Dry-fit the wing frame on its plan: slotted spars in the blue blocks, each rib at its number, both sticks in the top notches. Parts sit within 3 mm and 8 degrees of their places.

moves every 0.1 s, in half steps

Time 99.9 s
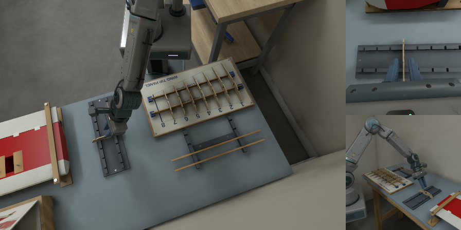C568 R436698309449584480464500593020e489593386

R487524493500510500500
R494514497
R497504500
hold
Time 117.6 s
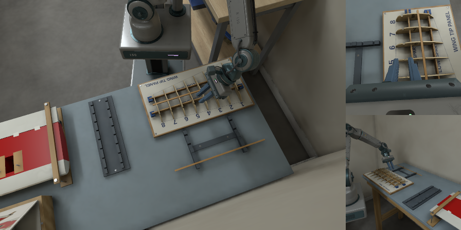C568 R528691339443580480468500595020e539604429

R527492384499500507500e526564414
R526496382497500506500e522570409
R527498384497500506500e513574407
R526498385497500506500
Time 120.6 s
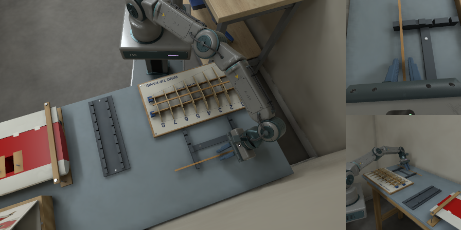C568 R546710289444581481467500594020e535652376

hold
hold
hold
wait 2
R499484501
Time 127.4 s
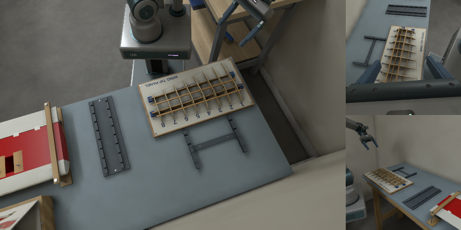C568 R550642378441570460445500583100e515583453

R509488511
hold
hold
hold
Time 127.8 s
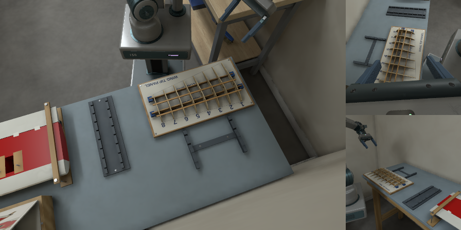C568 R551640380440569460445500583100e515583454

hold
hold
hold
hold
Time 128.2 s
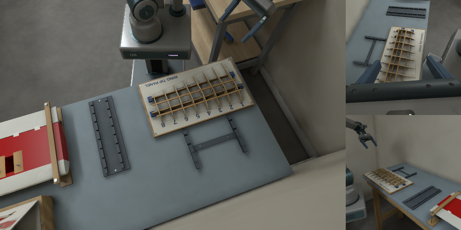C568 R551640380440569460445500583100e515583454

hold
hold
hold
hold
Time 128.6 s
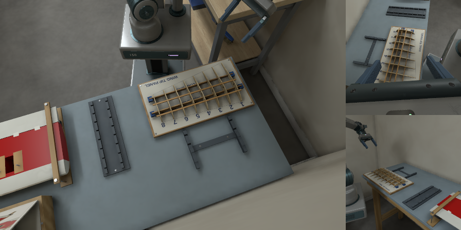C568 R551640380440569460445500583100e515583454

done
